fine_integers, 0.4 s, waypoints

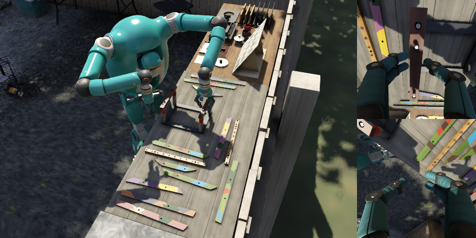R 420 -185 952, 0 1 -100, 97 -24 0, 32, tips 0 -25 145, 12 24 146, -12 24 146. L 488 140 875, 1 3 -100, -82 -58 -3, 28, tips 0 22 145, 12 -24 147, -12 -23 146. Base. Camera 1601 -770 2134, -61 40 -69, 56 83 -2
41976,-18533,95179,-24717,-19338,-104,3226,0,-2519,14514,1151,2408,14614,-1152,2426,14639,48775,14010,87503,-27618,14328,63,2845,0,2222,14511,1152,-2350,14687,-1151,-2315,14648,0,0,0

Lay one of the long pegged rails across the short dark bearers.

42048,-18565,95260,-17314,-26195,-139,3284,0,-2550,14521,1152,2447,14606,-1152,2465,14632,48927,15118,92503,-29466,9982,88,3246,0,2533,14511,1152,-2385,14682,-1151,-2369,14642,2,41,-6
